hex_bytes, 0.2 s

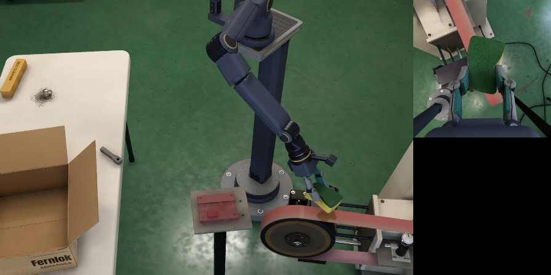R 326 1173 882, 47 84 -27, -49 -1 -87, 45. Camera 1960, -1 73 69, 100 1 0

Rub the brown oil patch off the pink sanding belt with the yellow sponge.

7FE7D18F18898007288BE
